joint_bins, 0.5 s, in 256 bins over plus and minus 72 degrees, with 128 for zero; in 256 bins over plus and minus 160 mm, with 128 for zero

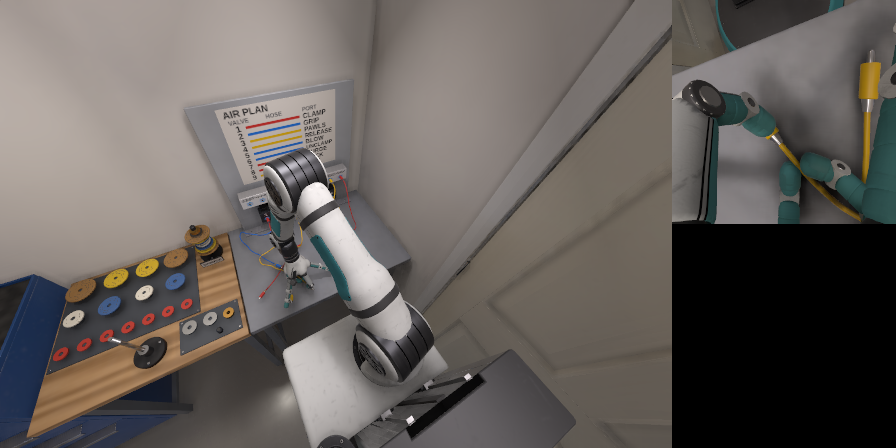R joints -13 49 110 -2 44 -2, 428 80 10, -38 -11 -92, 88 26 -39, 34, tips 0 -24 133, 111 -36 131, 8 24 128, -11 23 130, -112 -37 129. Torso joints 798. Base. Camera 12 153 880, 57 -29 -77, -45 -89 0

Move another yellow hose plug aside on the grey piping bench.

128 127 129 128 129 128 56 128 128 128 128 128 128 132 124 131 128 128 129 128 128 128 128 128 128 128
